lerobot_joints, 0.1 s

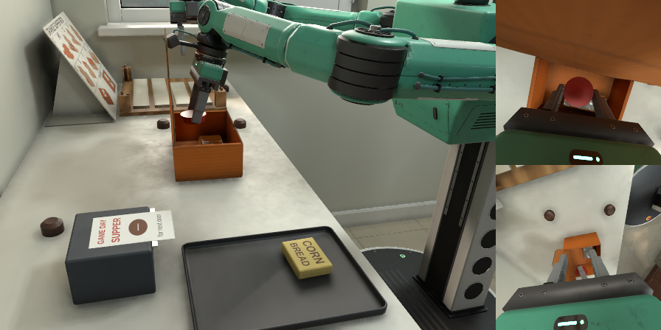R joints 92 43 -67 81 -78 100 -44, 667 -247 215, 2 33 -94, -100 6 0, 44. L joints 95 10 -87 76 -101 89 -113, 694 -30 118, 28 1 -96, 2 -100 -1, 56. Torso joints 512. Base. Camera 798 869 421, -22 -87 -43, -97 24 2
{"right_j1.pos": 91.6, "right_j2.pos": 42.7, "right_j3.pos": -67.4, "right_j4.pos": 81.0, "right_j5.pos": -78.2, "right_j6.pos": 99.8, "right_j7.pos": -44.5, "right_grip.pos": 40, "left_j1.pos": 95.3, "left_j2.pos": 9.9, "left_j3.pos": -87.4, "left_j4.pos": 76.3, "left_j5.pos": -101.4, "left_j6.pos": 88.5, "left_j7.pos": -112.6, "left_grip.pos": 50, "t1.pos": 511.9, "forward.pos": 0.0, "left.pos": 0.0, "turn_left.pos": 0.0}

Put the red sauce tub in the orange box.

{"right_j1.pos": 91.6, "right_j2.pos": 42.7, "right_j3.pos": -67.4, "right_j4.pos": 81.0, "right_j5.pos": -78.3, "right_j6.pos": 99.8, "right_j7.pos": -44.4, "right_grip.pos": 40, "left_j1.pos": 94.3, "left_j2.pos": 6.4, "left_j3.pos": -87.9, "left_j4.pos": 72.1, "left_j5.pos": -102.1, "left_j6.pos": 86.3, "left_j7.pos": -116.2, "left_grip.pos": 49, "t1.pos": 511.9, "forward.pos": -0.1, "left.pos": -0.1, "turn_left.pos": 0.0}
